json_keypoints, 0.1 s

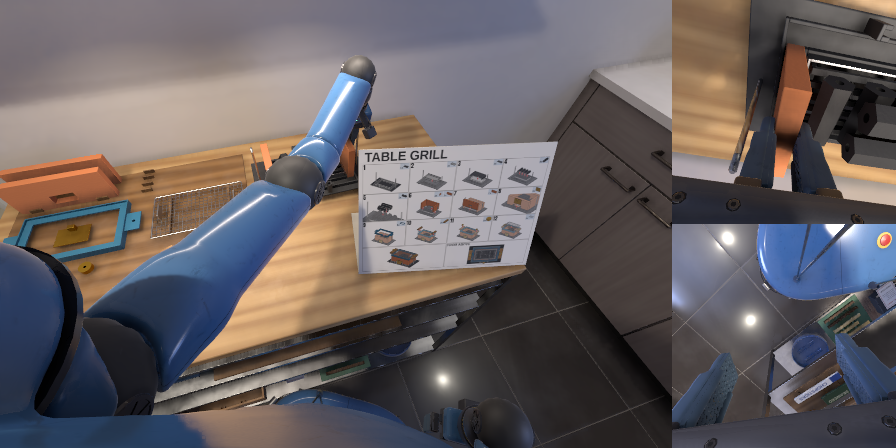R 175 -214 780, 0 0 -100, 0 100 0, 94. L 785 152 981, 21 14 -97, -51 86 1, 19. Base. Camera 102 17 1529, 57 14 -81, 24 -97 0
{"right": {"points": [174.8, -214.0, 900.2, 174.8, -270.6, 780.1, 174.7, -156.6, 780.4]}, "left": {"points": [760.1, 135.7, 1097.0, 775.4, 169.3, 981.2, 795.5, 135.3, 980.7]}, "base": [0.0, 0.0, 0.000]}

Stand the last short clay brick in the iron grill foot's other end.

{"right": {"points": [174.5, -213.9, 900.3, 174.5, -270.6, 780.2, 174.4, -156.6, 780.5]}, "left": {"points": [760.1, 135.6, 1092.6, 777.9, 165.4, 976.8, 793.4, 139.2, 976.4]}, "base": [0.1, 0.1, 0.000]}
